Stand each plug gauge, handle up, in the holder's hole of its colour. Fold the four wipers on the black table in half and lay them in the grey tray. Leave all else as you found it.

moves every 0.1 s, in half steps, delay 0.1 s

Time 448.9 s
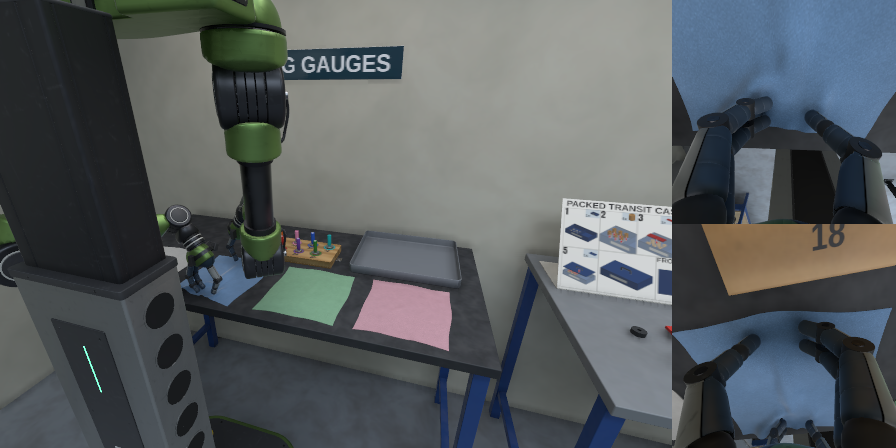C522 R414641506502600499594498465052t500459645i512528647m488528647e455591418 L396641459498600500594502465048t500537645i512473647m488471647e327582397

Rt500503502i500512499 Lt500521498i500472495m500472495
R501498498501500502500t500508503 Li500488498m500483496
Lt500501500i500505501m500504501
Lt500484501i500517503m500518503
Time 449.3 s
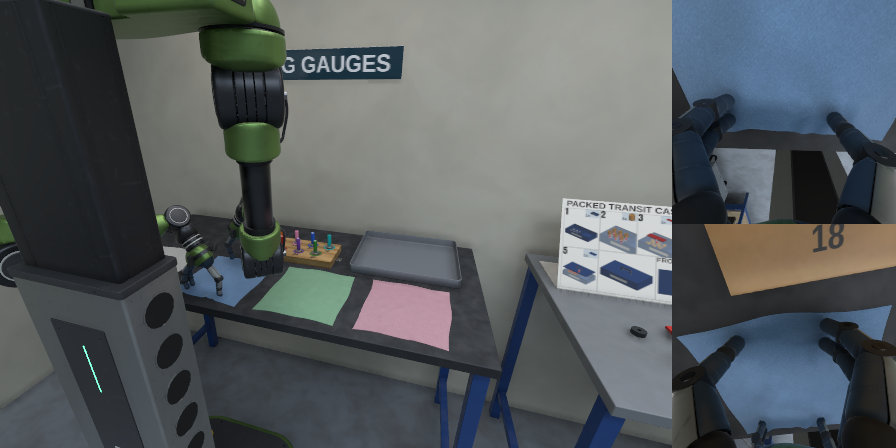C522 R413640507502600499594498465082t500448645i512547647m488547647e455591418 L395641459498600500594502466104t500559644i512439644m488437643e327582397

Rt500501500 Lt500492501i500510502m500513503
Lt500496501i500506501m500509502
L498500499t500488501i500509501m500509501
Lt500480500i500515500m500514500
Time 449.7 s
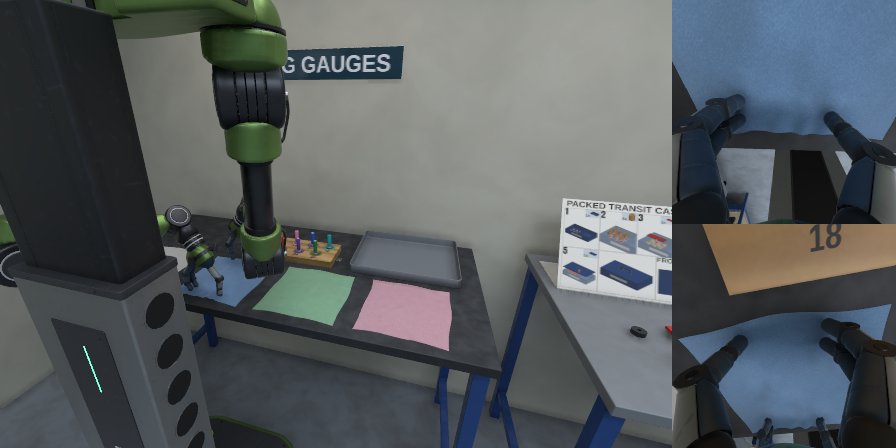C522 R414640506501600500594499465080t500451645i512548647m488547647e455591418 L396641458499600500594501465087t500554645i512450646m488450646e327582397

L500498500t500480500m500513500
Lt500485499i500510499m500510499
L500498500t500490499i500508499m500508499
Li500506500m500506500
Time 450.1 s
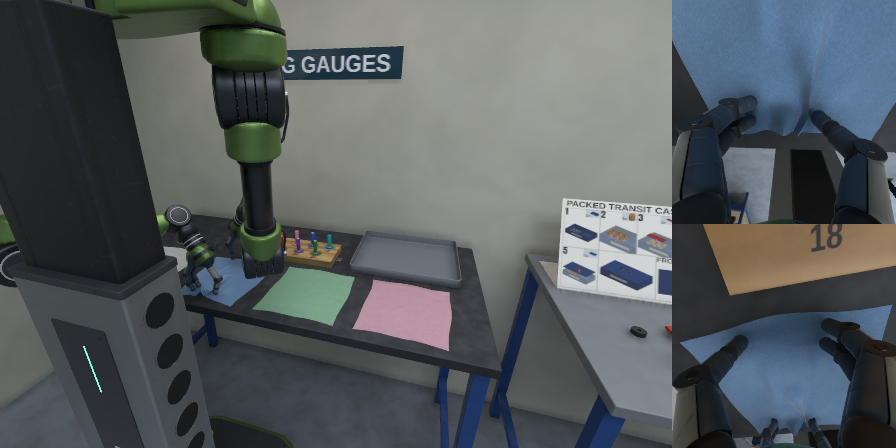C522 R414640506501600500594499465080t500451645i512548647m488547647e455591418 L396641459498600500594502465057t500537645i512464646m488463646e327582397

L499496498t500497500
L499494498m500503501
L501494498499500498500t500500501i500502501
hold
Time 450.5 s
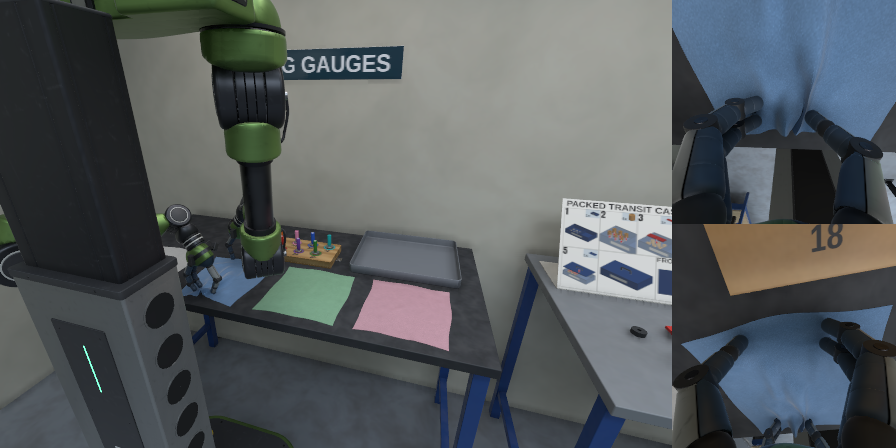C522 R414640506501600500594499465080t500451645i512548647m488547647e455591418 L396641459498600500594502465046t500532644i512470646m488468646e327582397

L501496498
Lm500501500
Li500501500
Li500497500m500499500
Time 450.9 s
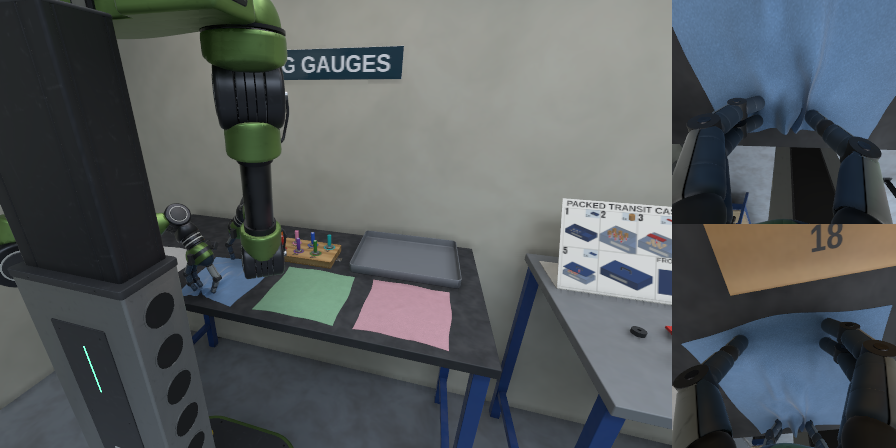C522 R414640506501600500594499465080t500451645i512548647m488547647e455591418 L396640459499600500594501465045t500532645i512471647m488469647e327582396

Lt500509500i500489500m500491500
Lt500517500i500481500m500482500
Lm500484500
hold
